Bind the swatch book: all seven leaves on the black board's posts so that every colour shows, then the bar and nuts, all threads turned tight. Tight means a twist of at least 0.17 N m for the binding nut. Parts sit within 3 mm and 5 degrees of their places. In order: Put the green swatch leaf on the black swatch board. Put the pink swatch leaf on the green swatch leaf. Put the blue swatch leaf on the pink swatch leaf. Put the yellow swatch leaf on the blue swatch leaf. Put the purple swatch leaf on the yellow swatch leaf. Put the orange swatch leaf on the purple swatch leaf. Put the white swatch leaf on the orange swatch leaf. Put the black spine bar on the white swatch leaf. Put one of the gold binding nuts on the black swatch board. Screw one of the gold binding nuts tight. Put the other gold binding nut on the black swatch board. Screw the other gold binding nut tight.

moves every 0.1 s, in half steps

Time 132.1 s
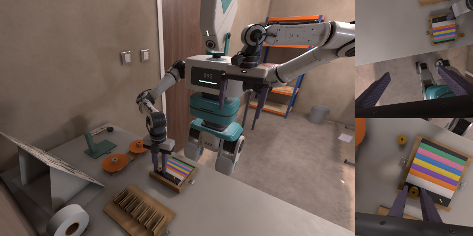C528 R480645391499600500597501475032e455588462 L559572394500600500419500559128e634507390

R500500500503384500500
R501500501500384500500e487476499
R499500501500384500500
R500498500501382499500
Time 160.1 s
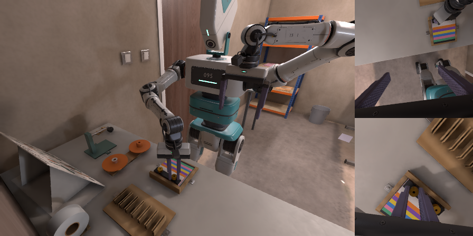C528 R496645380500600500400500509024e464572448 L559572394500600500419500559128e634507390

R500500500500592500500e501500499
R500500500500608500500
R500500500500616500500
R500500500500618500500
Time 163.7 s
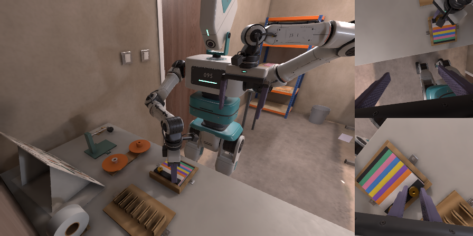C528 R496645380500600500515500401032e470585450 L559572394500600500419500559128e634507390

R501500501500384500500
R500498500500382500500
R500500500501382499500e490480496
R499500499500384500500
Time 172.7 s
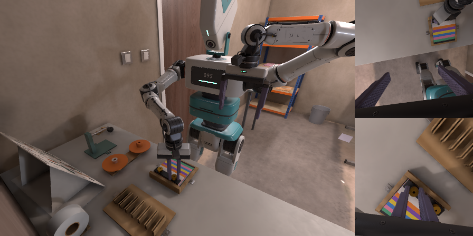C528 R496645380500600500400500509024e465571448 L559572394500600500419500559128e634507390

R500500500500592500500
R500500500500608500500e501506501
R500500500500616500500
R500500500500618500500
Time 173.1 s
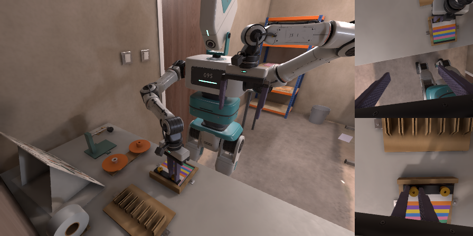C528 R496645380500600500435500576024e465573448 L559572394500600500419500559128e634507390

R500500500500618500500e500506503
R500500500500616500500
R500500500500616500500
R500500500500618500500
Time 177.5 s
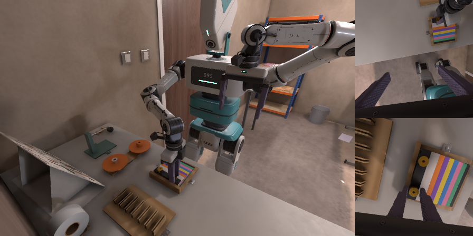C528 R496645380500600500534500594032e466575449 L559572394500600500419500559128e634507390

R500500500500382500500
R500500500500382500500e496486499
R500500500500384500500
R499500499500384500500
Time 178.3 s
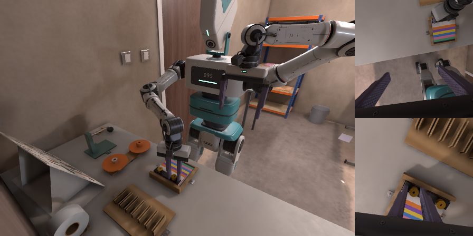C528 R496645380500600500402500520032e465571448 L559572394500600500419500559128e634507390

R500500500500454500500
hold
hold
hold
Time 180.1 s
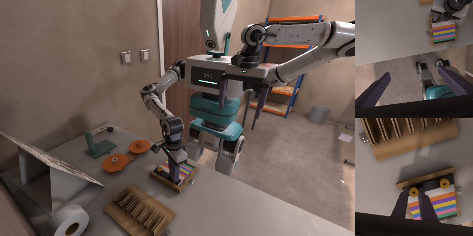C528 R496645380500600500452500587024e465573448 L559572394500600500419500559128e634507390

R500500500500496500500
hold
R500500500500490500500
hold
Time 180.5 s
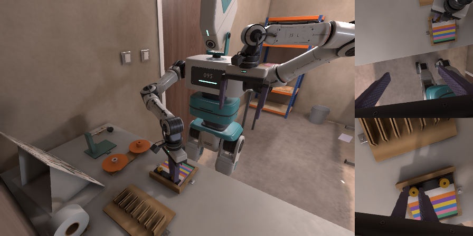C528 R496645380500600500450500587024e465574448 L559572394500600500419500559128e634507390

hold
R500500500500526500500
R500500500500554500500
R500500500500576500500
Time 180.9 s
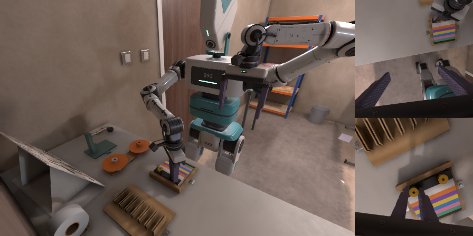C528 R496645380500600500468500595024e465574448 L559572394500600500419500559128e634507390

R500500500500588500500
R500500500500594500500e501506501
R500500500500596500500
R500500500500596500500
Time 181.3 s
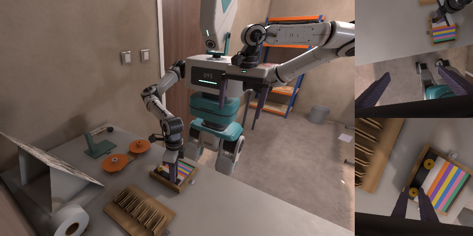C528 R496645380500600500536500593024e466576449 L559572394500600500419500559128e634507390

R500500500500596500500
R500500500500596500500e501506501
R500500500500594500500
R500500500500586500500
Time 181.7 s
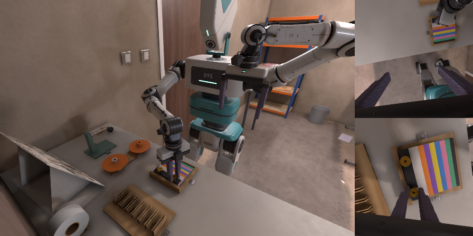C528 R496645380500600500588500547024e466578449 L559572394500600500419500559128e634507390

R500500500500578500500
R500500500500572500500
R500500500500572500500
R500500500500572500500e503502497
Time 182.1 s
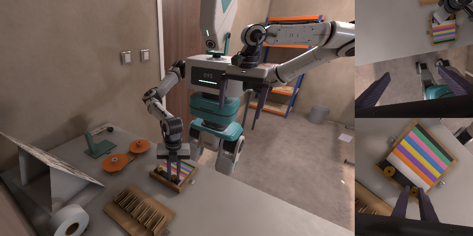C528 R496645380500600500600500492024e467581449 L559572394500600500419500559128e634507390

R500500500500572500500
R500500500500572500500
R500500500500568500500
R500500500500552500500
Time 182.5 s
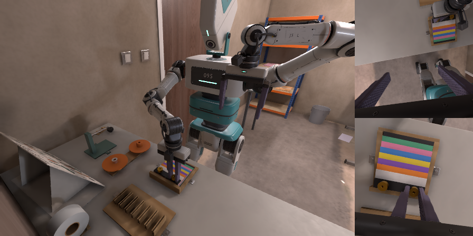C528 R496645380500600500582500443024e468582450 L559572394500600500419500559128e634507390

R500500500500500500500
hold
hold
hold
hold
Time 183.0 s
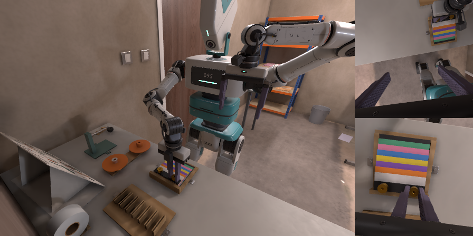C528 R496645380500600500582500442024e468582450 L559572394500600500419500559128e634507390

R500500500500504500500
R500500500500524500500
R500500500500550500500
R500500500500574500500
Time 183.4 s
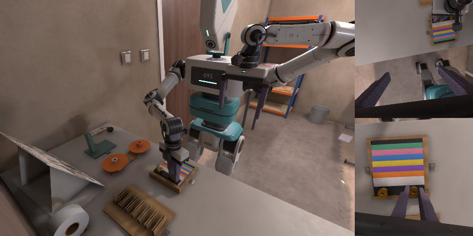C528 R496645380500600500565500424024e468583450 L559572394500600500419500559128e634507390

R500500500500590500500
R500500500500596500500e507510501
R500500500500594500500
R500500500500580500500
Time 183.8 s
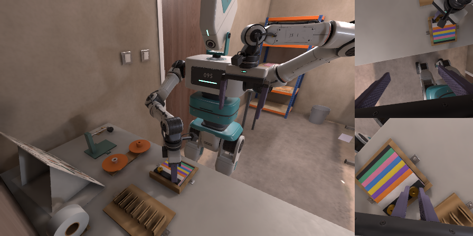C528 R496645380500600500502500400024e470586450 L559572394500600500419500559128e634507390

R500500500500566500516
R500500500500540500500
hold
hold
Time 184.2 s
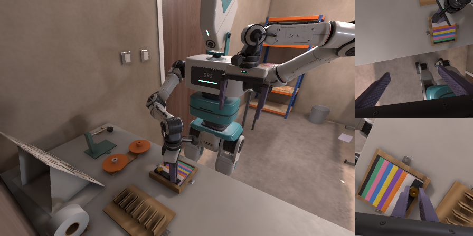C528 R496645380500600500479500402034e471587450 L559572394500600500419500559128e634507390

hold
hold
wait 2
R500496500500492500506
R500488500500480500500
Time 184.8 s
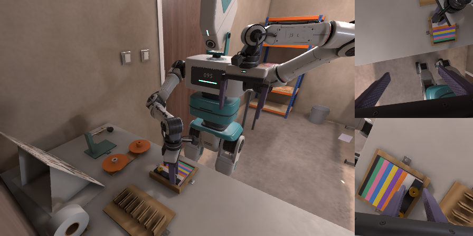C528 R496645380500600500481500402046e471587450 L559572394500600500419500559128e634507390

R501476501500462500500
R502466504500444500534e486476495
R503454508500428500500e480468495
R508446512500420500500
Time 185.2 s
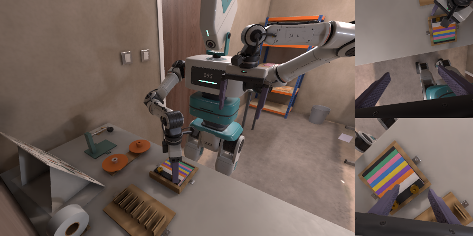C528 R497638381500600500521500402080e468582450 L559572394500600500419500559128e634507390

R512440519500416500500
R514438523500416500500e474456499
R515436525500416500500e469438499
R514438526503418500500e473434500
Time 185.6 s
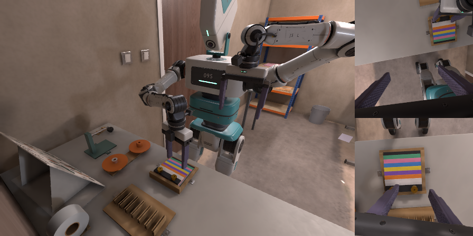C528 R500624385500600499575499434080e462573450 L559572394500600500419500559128e634507390

R514444526503426500500e480440501
R512452522501436499500e485448502
R508466515501454499500e492466500
R505480510500472500500e496480499
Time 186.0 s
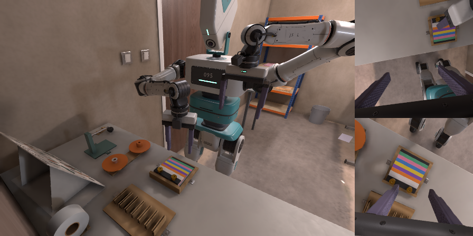C528 R502614390500600499597499476080e459562450 L559572394500600500419500559128e634507390

R503492506e499492499
R501496501500498500500e501498499
hold
hold
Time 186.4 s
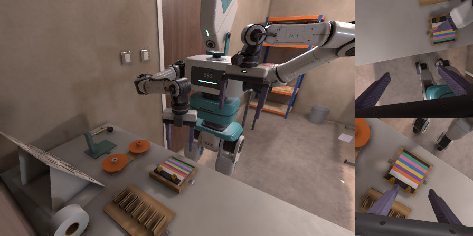C528 R503613391500600499598500481080e458561450 L559572394500600500419500559128e634507390

hold
hold
hold
hold
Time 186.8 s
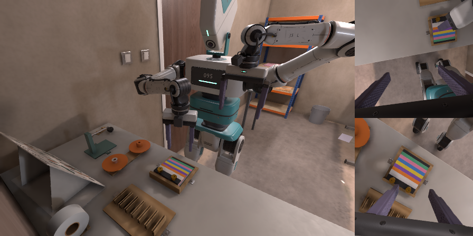C528 R503613391500600499598500481080e459561450 L559572394500600500419500559128e634507390

hold
hold
hold
hold
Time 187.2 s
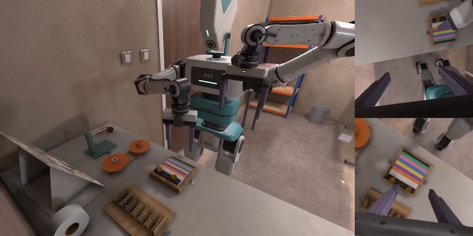C528 R503613391500600499598500481080e459561450 L559572394500600500419500559128e634507390

done
